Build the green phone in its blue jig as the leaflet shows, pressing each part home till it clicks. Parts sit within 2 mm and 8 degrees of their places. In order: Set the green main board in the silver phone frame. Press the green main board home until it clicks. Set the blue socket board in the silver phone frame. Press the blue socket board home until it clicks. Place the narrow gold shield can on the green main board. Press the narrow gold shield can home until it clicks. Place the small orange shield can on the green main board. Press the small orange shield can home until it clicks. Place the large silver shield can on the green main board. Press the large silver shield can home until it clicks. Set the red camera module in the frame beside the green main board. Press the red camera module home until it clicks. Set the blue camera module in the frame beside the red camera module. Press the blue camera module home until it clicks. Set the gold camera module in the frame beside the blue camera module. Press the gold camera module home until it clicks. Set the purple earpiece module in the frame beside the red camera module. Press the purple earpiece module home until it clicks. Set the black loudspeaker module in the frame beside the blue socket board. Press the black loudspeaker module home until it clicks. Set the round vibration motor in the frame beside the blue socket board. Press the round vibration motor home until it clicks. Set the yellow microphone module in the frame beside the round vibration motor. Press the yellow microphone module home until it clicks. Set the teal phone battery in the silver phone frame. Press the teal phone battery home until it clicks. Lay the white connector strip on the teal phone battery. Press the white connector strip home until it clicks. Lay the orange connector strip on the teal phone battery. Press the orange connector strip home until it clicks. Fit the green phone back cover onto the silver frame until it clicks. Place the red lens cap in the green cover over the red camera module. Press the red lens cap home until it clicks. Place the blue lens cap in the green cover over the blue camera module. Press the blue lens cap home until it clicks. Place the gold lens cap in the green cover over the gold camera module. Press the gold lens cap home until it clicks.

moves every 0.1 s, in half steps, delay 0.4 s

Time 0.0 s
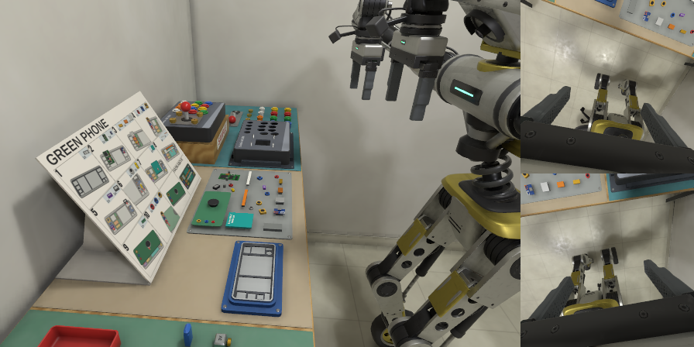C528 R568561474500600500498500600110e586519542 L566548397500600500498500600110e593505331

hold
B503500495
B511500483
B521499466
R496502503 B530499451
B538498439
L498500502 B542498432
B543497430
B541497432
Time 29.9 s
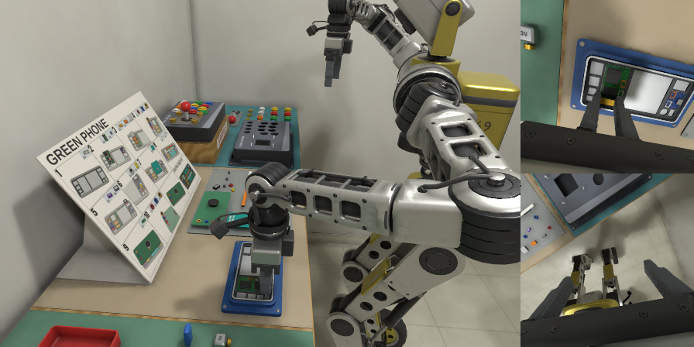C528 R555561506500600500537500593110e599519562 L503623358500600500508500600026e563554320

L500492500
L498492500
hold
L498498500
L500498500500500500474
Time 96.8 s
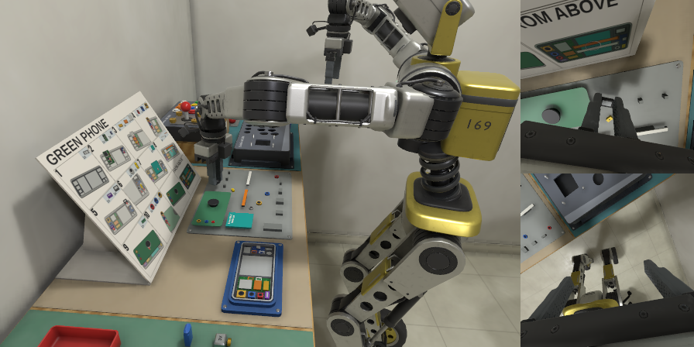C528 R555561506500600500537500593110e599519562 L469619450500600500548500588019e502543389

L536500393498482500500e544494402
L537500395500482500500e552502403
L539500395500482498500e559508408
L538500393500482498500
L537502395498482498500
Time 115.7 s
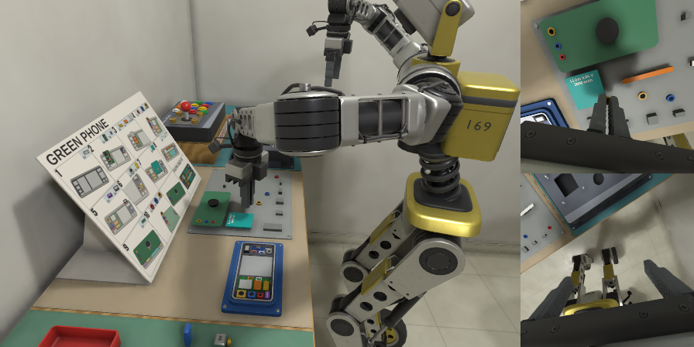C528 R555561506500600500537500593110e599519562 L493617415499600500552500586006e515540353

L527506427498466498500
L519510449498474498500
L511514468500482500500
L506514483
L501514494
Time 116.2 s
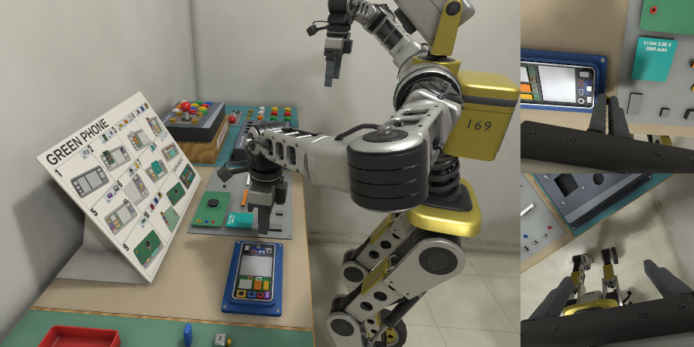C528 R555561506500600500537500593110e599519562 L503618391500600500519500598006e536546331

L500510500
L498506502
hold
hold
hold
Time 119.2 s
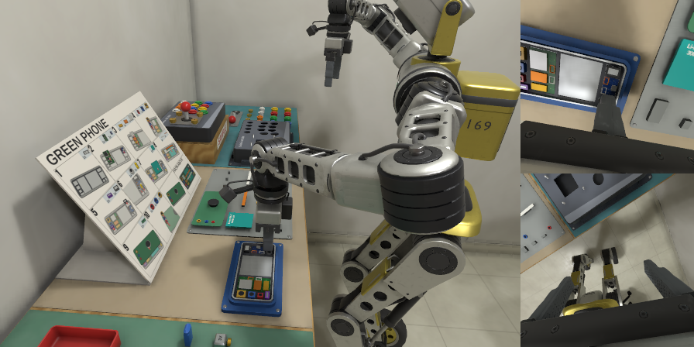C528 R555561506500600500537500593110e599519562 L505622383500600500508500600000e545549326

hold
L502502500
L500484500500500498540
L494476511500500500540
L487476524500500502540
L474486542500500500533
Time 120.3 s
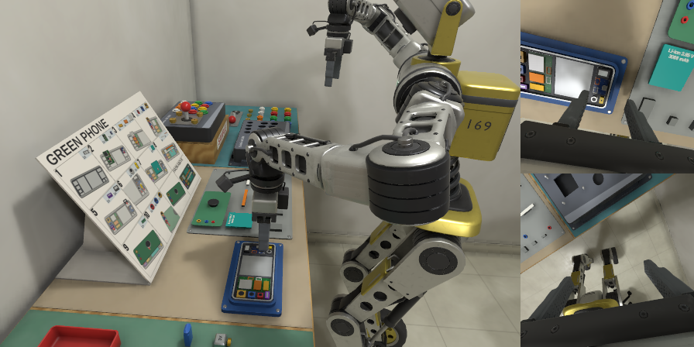C528 R555561506500600500537500593110e599519562 L502618388500600500508500600067e539548329

L472500543
L484500527
L494500513
hold
hold
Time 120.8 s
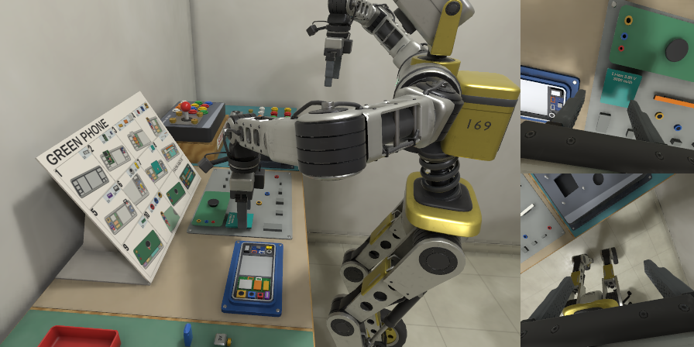C528 R555561506500600500537500593110e599519562 L490618407500600499508501600066e520543344

hold
hold
hold
L498500498
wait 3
L500512500
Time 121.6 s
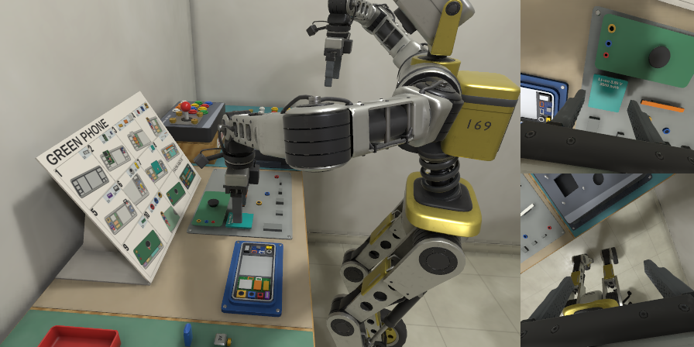C528 R555561506500600500537500593110e599519562 L488618410500600500508500600066e518543348

L500522500
L500524500
L502520500
L502516498
L500510498
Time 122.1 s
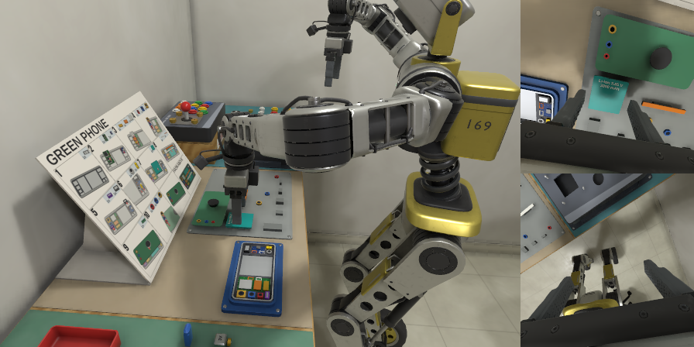C528 R555561506500600500537500593110e599519562 L488619410500600500508500600066e518543348

hold
L500502500
L500500500500500500480
hold
L500500500
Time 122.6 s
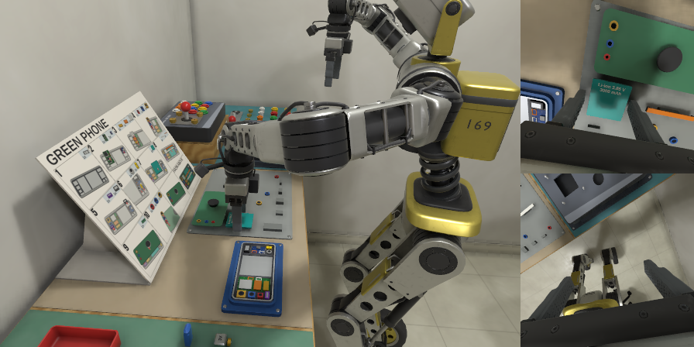C528 R555561506500600500537500593110e599519562 L488623410500600500508500600066e517545348

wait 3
L500488500e502490498
L500476498e504486497
L502474490
L507480477
L512486458
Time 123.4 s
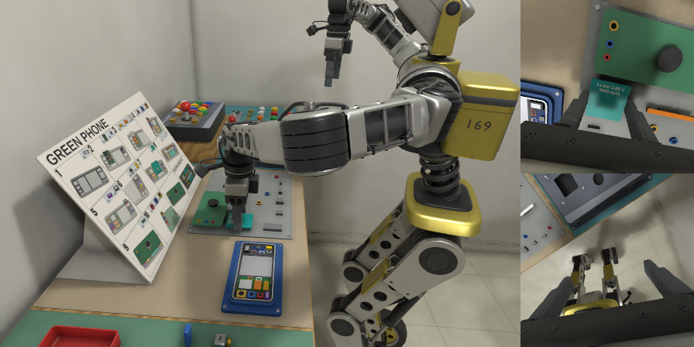C528 R555561506500600500537500593110e599519562 L488623410500600500508500600056e517545348

L517492437
L521496422
L524498416
L523500414
L523502414
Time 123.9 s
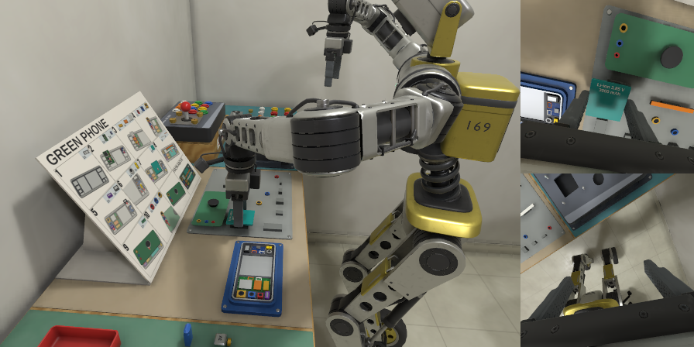C528 R555561506500600500537500593110e599519562 L489618405500600500508500600056e521543343

L521504422
L518506435
L513510455
L508514471
L504516485
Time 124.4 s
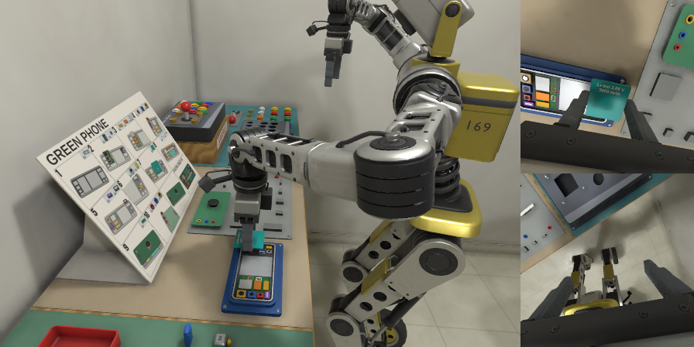C528 R555561506500600500537500593110e599519562 L495618383500600500508500600056e540548328

L501516496
L500514500
L498510500
hold
L500500500
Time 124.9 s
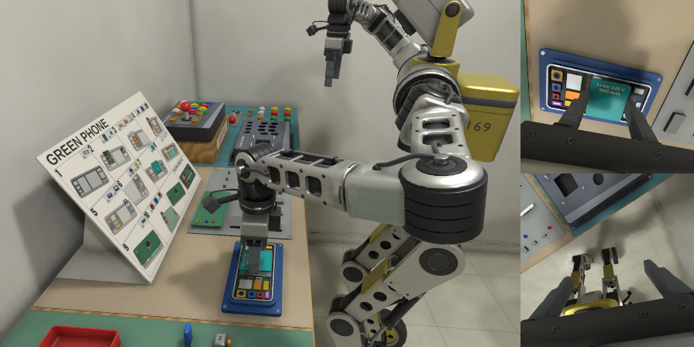C528 R555561506500600500537500593110e599519562 L498621372500600500508500600056e550551324

hold
hold
L500500500500500500510
L500500500500500500506
hold
L500496500
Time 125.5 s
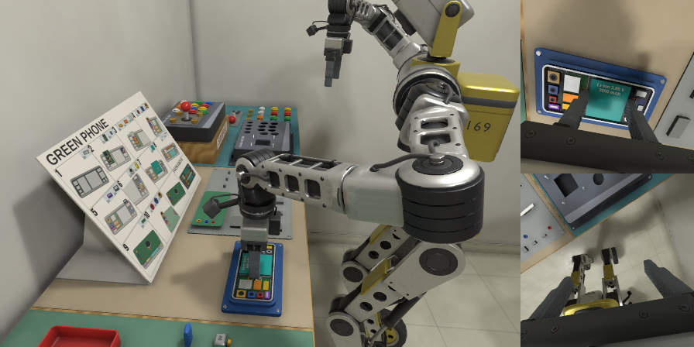C528 R555561506500600500537500593110e599519562 L498623372500600500508500600056e549551324

L500490500
hold
L502496500
hold
L500500500500500500460
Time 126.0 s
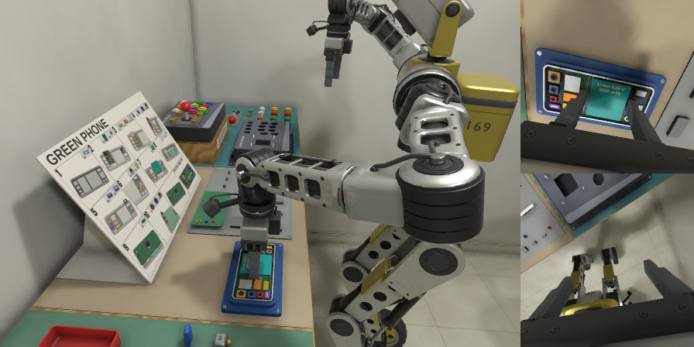C528 R555561506500600500537500593110e599519562 L498622372500600500508500600062e549551324

L500500500500500500460
L500500500500500500460
L500500500500500500477
hold
hold
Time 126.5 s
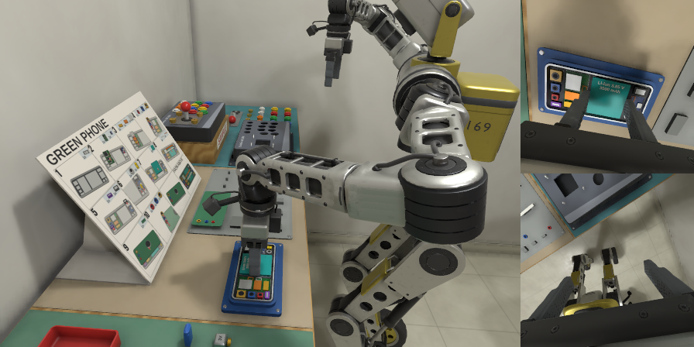C528 R555561506500600500537500593110e599519562 L498621372500600500508500600038e550551324

L500504500
L500508500
L500512500
L500516500
L500520500
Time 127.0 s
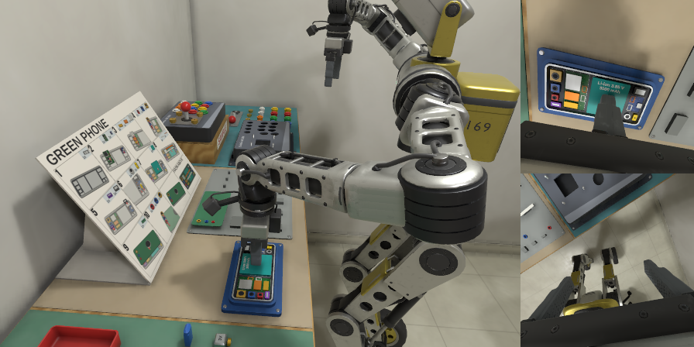C528 R555561506500600500537500593110e599519562 L498621372500600500508500600000e550551324

L500524500
L500526500
hold
hold
L502504500
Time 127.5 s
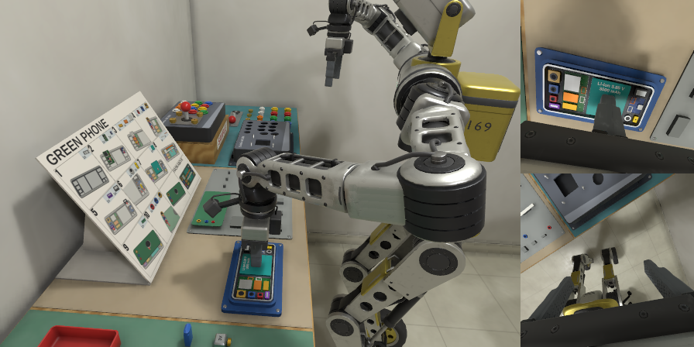C528 R555561506500600500537500593110e599519562 L498622372500600500508500600000e549551324

L500486502502500500540
L498476512502500500540
L498472529500500500540
L496482555500500500540
L493490576500500500538
L494496592e425474542
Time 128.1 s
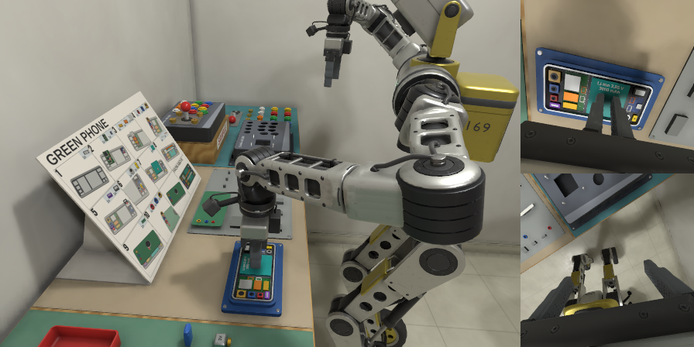C528 R555561506500600500537500593110e599519562 L498621372500600500508500600027e550551324

L493500604e415470555
L494502608e413472566
L492500606e417478577
L492500606e423480582
L494500606
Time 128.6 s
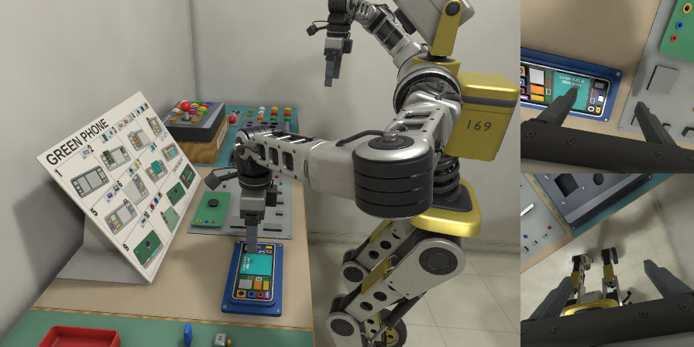C528 R555560506500600500537500593110e599519562 L497617390500600500508500600090e538548330

L494500606
L492500606
L492500606
L494498606e463492601
L494500606
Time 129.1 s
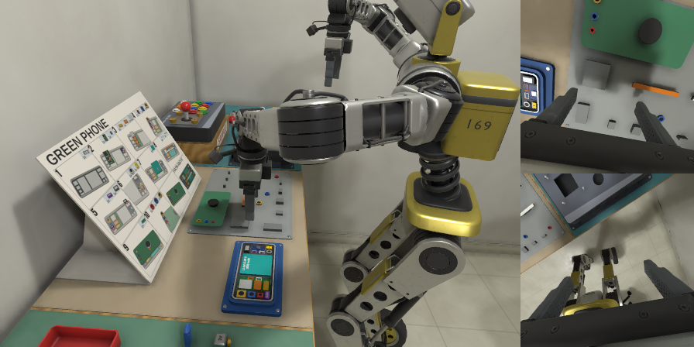C528 R555561506500600500537500593110e599519562 L495618419500600500508500600090e516542350

L492500604
L494500594
L496500578
L496500553
L497500535
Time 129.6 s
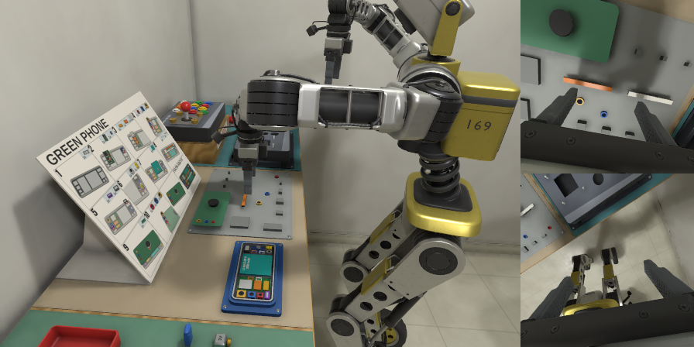C528 R555561506500600500537500593110e599519562 L493618447501600500508500600090e504541377

L498500516
hold
hold
L500510500
L500520502
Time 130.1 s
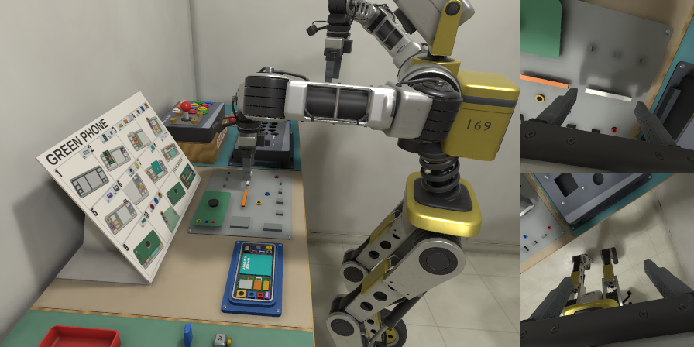C528 R555561506500600500537500593110e599519562 L492618463500600500508500600090e502543394

L500524500
L500520500
L500516500
L500510500
L500504500
hold
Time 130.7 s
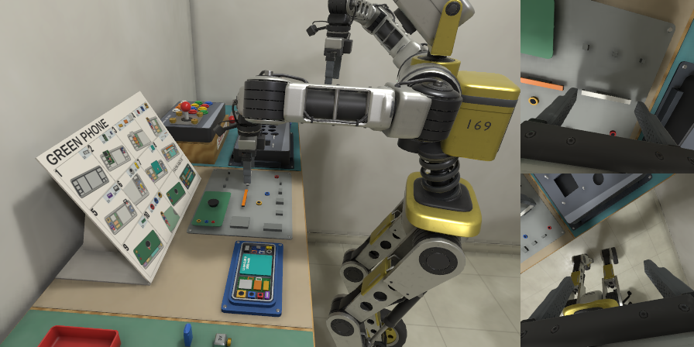C528 R555561506500600500537500593110e599519562 L492621464500600500508500600090e502545395

L500500500500500502481
hold
L500500500500500500500
hold
hold
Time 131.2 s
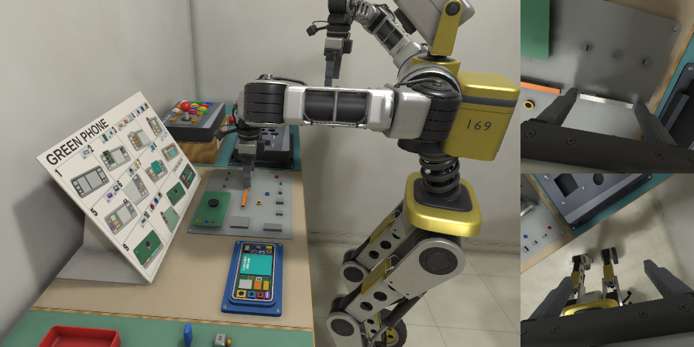C528 R555561506500600500537500593110e599519562 L492623463500600500508500600090e502546395

hold
L500486500e500488502
L500476498e501480494
L502474488
L504482471
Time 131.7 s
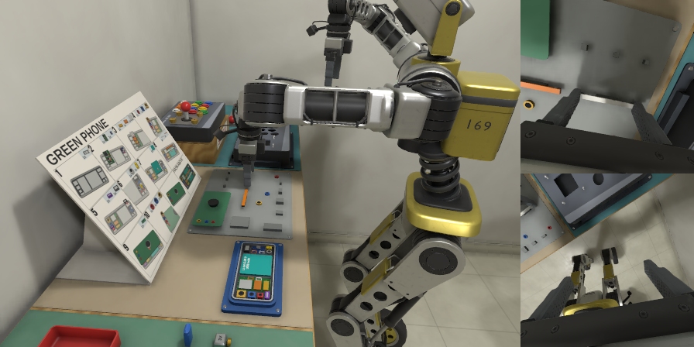C528 R555561506500600500537500593110e599519562 L492623463500600500508500600080e502546395

L504488447
L507492424
L508496406
L508500396e521492400
L508502394e529492399
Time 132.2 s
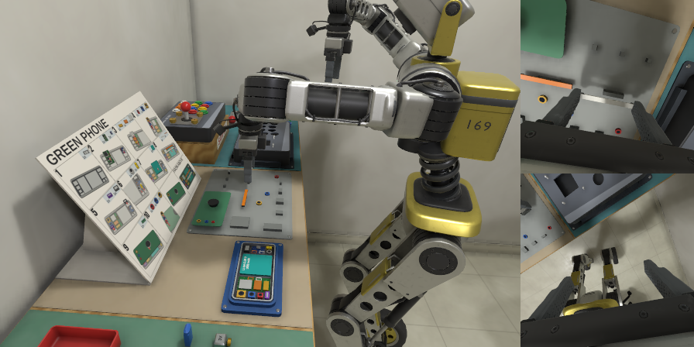C528 R555561506500600500537500593110e599519562 L493618459500600500508500600080e502543392

L510500393e537498399
L510500393e546504400
L510500393e552504405
L508500394
L508500394
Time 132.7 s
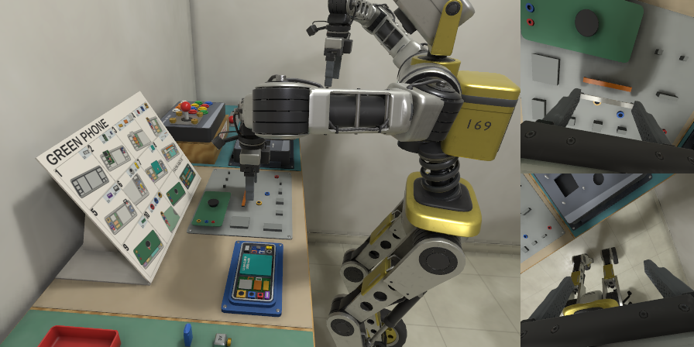C528 R555561506500600500537500593110e599519562 L495617434500600501508499600080e507541368

L508500394
L510500393
L510502393
L508502396
L508504406
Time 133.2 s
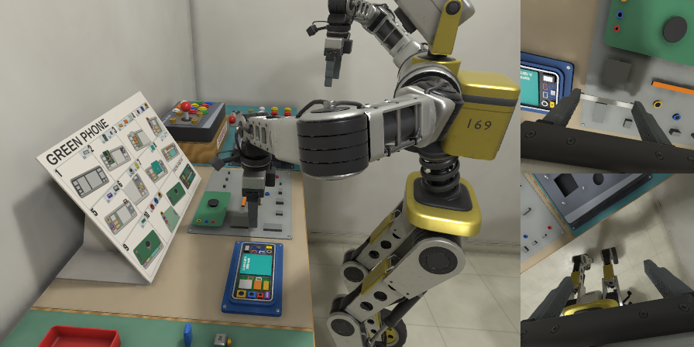C528 R555561506500600500537500593110e599519562 L497617405500600501508499600080e522543343

L506506422
L504510445
L503514463e531512489
L501514482e514510496
L499512496
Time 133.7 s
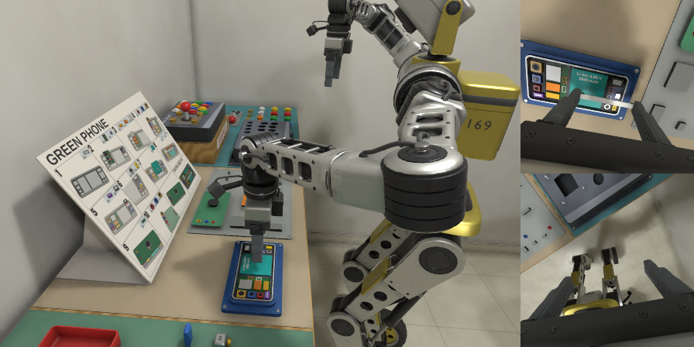C528 R555561506500600500537500593110e599519562 L500618379500600501508499600080e545549326

L498510502
L500508502
hold
hold
L500500500
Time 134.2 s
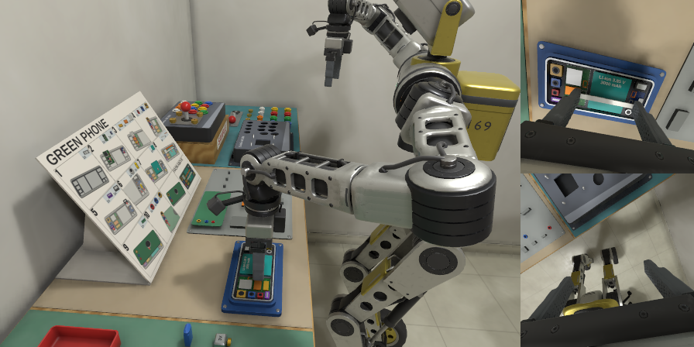C528 R555561506500600500537500593110e599519562 L500621372500600500508500600080e552551323

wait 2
L500498500
L502496500
L502498500
L500502500
hold
L500502500
hold
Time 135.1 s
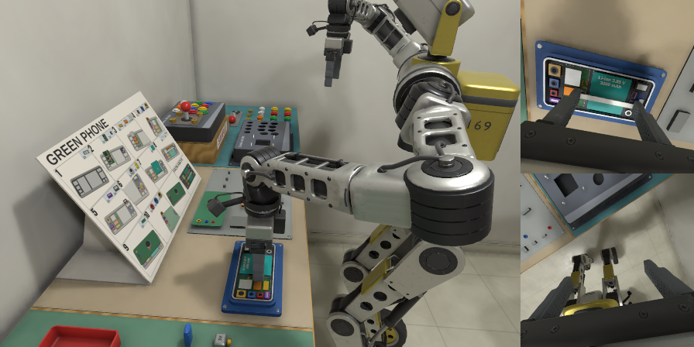C528 R555561506500600500537500593110e599519562 L501622372500600500508500600080e552551323

hold
hold
L500500500500500500510
L500500500500500500505
hold
L500496500
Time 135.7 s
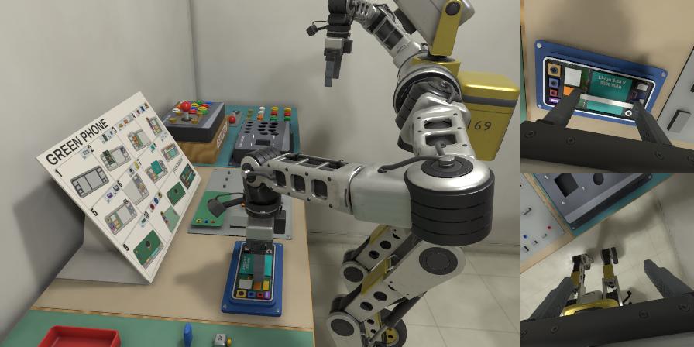C528 R555561506500600500537500593110e599519562 L501622372500600500508500600080e551551323

L500492500
hold
L500498500
hold
L498500500500500500460
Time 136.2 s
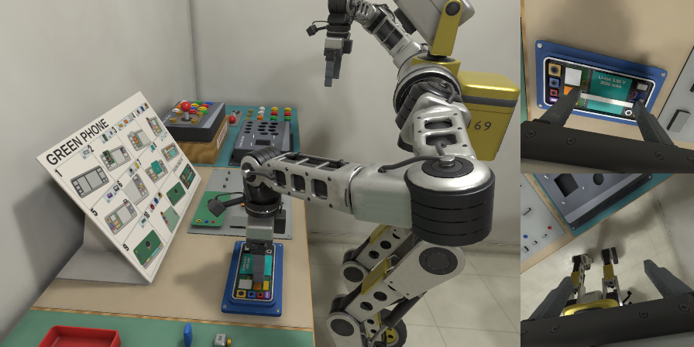C528 R555561506500600500537500593110e599519562 L501621372500600500508500600085e552551323

L498500500500500500460
L500500500500500500460
L500500500500500500460
L500500500500500500472
hold
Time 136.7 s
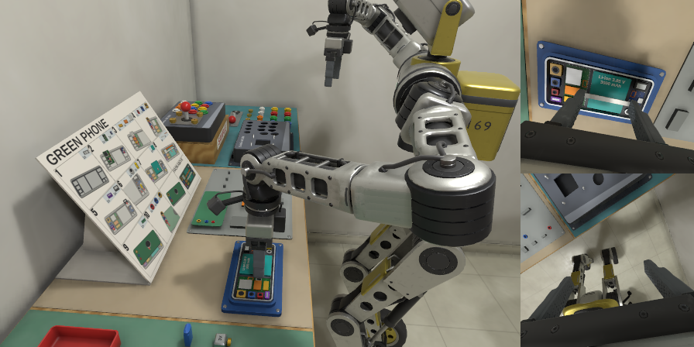C528 R555561506500600500537500593110e599519562 L500621372500600500508500600052e552551323

L500502500
L500506500
L500512500
L500514500
L502516500
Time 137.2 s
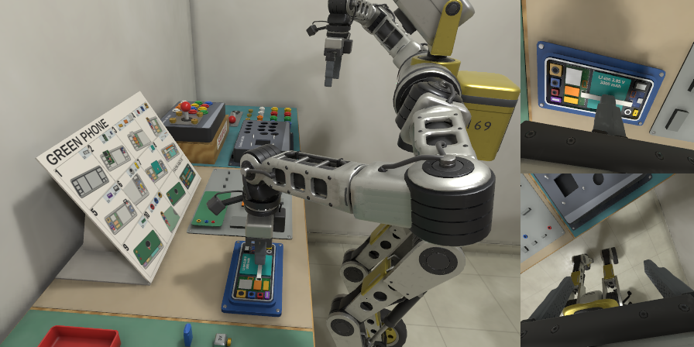C528 R555561506500600500537500593110e599519562 L500621372500600500508500600000e552551323

L502520498
L502522498
hold
hold
L502502498
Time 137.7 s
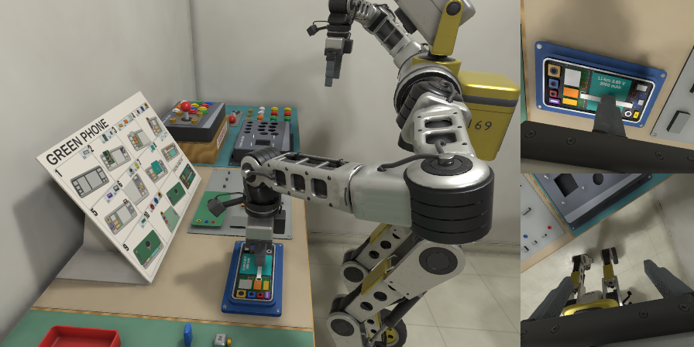C528 R555561506500600500537500593110e599519562 L500622372499600500508500600000e551551323

L500484500500500498540
L498476512500500500540
L496476529500500502540
L493486550500500500540
L488494571500498500540
L485498587500500500521
L484498595
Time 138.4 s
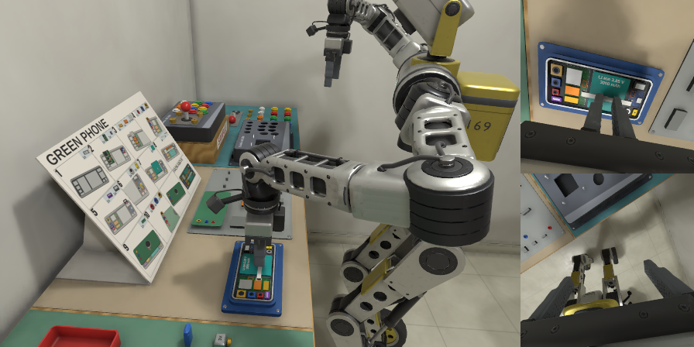C528 R555561506500600500537500593110e599519562 L500619373500600500508500600030e551551323

L483500600e414474562
L485500599e418472571
L485500599e425474576
L485500599
L483500600
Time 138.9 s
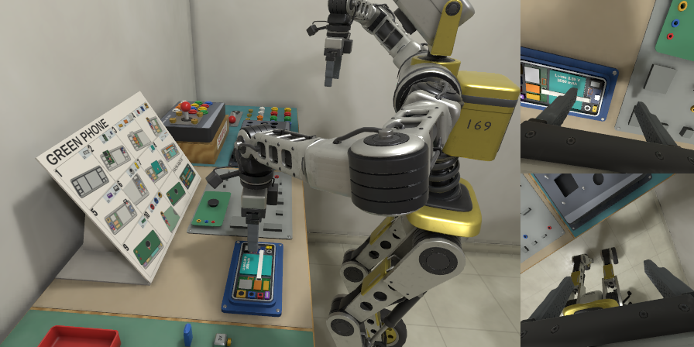C528 R555561506500600500537500593110e599519562 L497617392500600500508500600090e534547332

L484500595
L485500585
L489500573
L492498552e481494547
L495500533
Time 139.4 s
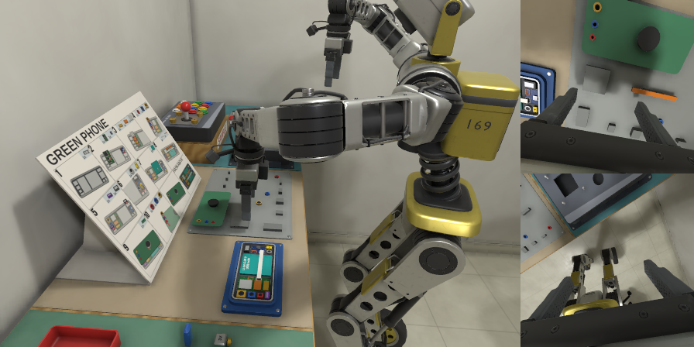C528 R555561506500600500537500593110e599519562 L493618418500600500508500600090e514541353

L496500515502498500500
hold
L500500500
hold
hold
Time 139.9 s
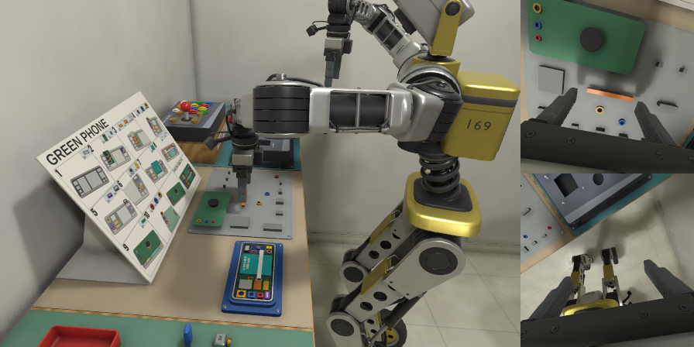C528 R555561506500600500537500593110e599519562 L490617435500600500508500600090e507540369

hold
L500510498
L500520498498502500500
L500524500
L500522502500500500500
L500516500
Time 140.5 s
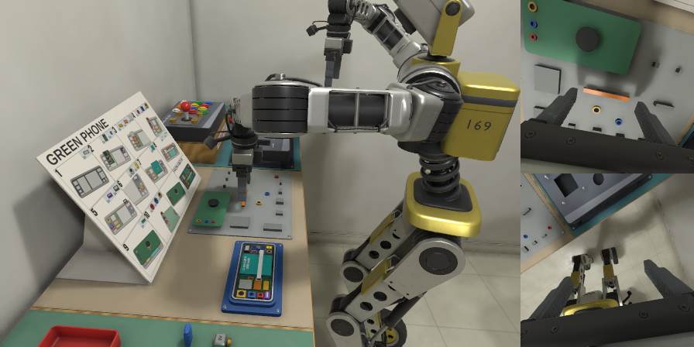C528 R555561506500600500537500593110e599519562 L490617436500600500507500600090e506541369

L500510500
hold
hold
L500500500500500500480
hold
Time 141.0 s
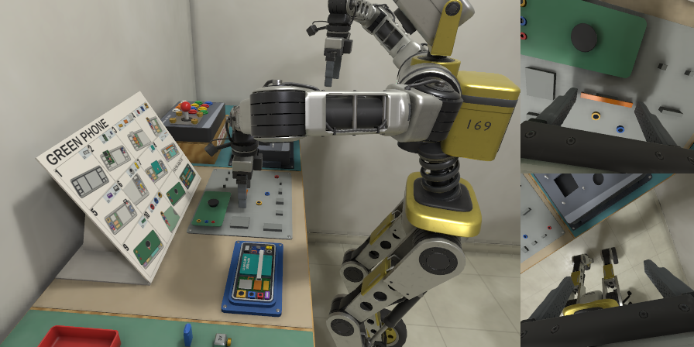C528 R555561506500600500537500593110e599519562 L490623436500600500508500600090e506543370

hold
hold
hold
hold
L500488500
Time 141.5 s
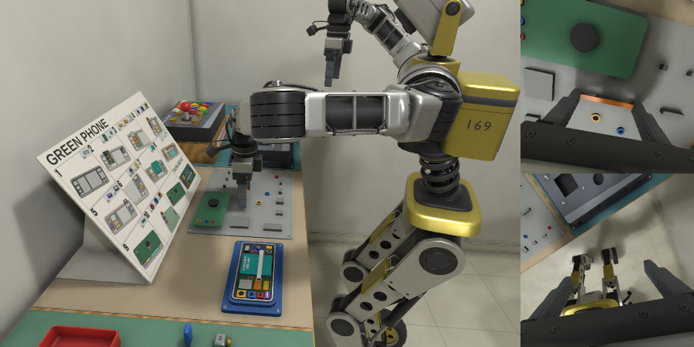C528 R555561506500600500537500593110e599519562 L490623436500600500508500600080e506543370

L502476498
L502474488
L502480473
L505486451
L506492430e529492437
L509498412
L508500406
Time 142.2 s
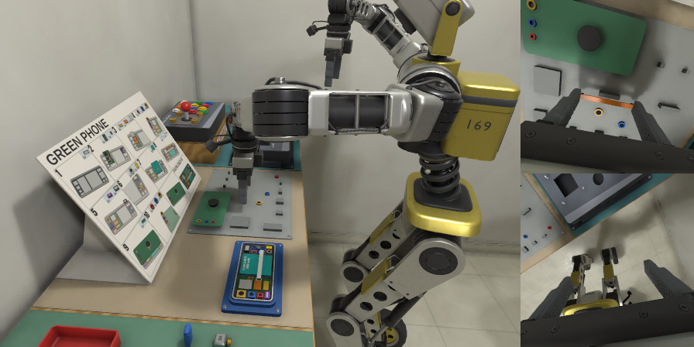C528 R555561506500600500537500593110e599519562 L490619434500600500507500600080e507542368

L509502401
L509500401
L511500401
L509500401
L509500401
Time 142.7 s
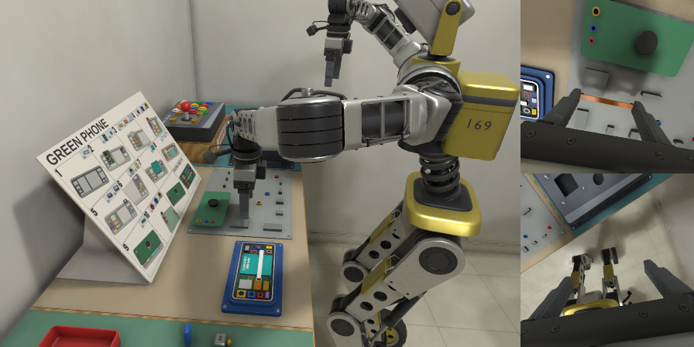C528 R555561506500600500537500593110e599519562 L492618414500600500508500600080e516541351

L510500403
L507504414
L505508428
L504510447
L503512465
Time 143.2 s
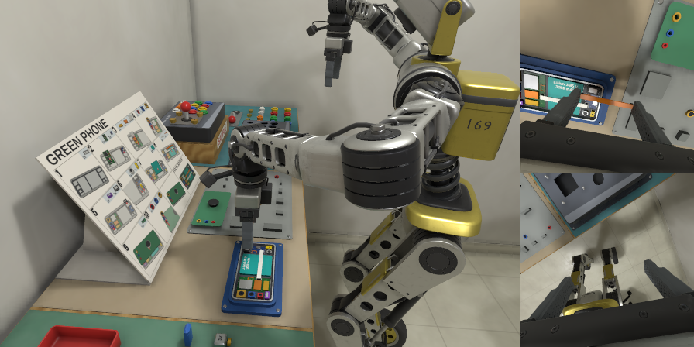C528 R555561506500600500537500593110e599519562 L495617387500600500508500600080e534546332

L502514484
L501514496
L500510502
L498506502
L500504500
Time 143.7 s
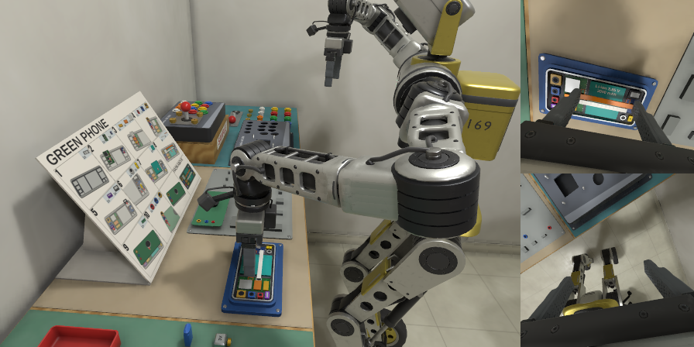C528 R555561506500600500537500593110e599519562 L496620372500600500508500600080e548550324

hold
hold
hold
L500500500500500500510
L500500500500500500505
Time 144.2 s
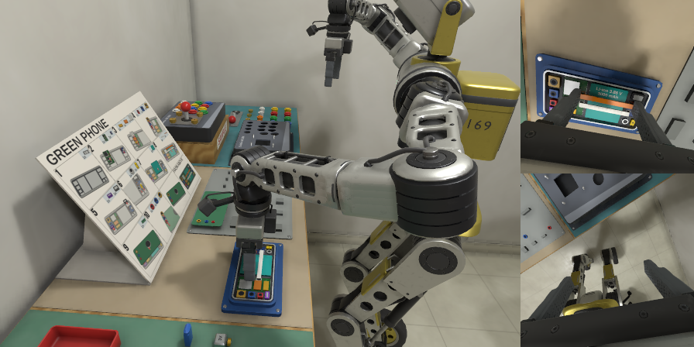C528 R555561506500600500537500593110e599519562 L496622372500600500508500600080e548550325

hold
hold
hold
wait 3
L500498500
L500494500
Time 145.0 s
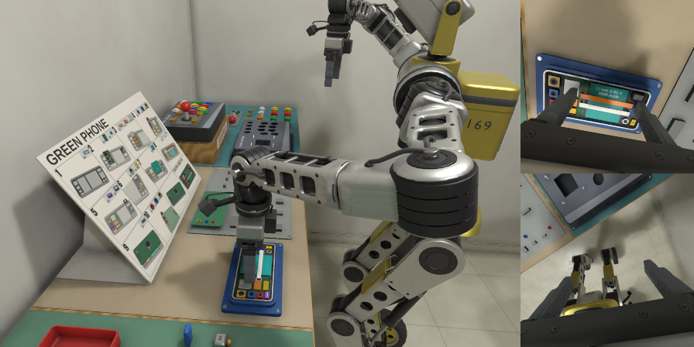C528 R555561506500600500537500593110e599519562 L496622372500600500508500600090e548550325

L500492500
hold
hold
L502500500500500500460
L502500500500500500460
L500500500500500500460
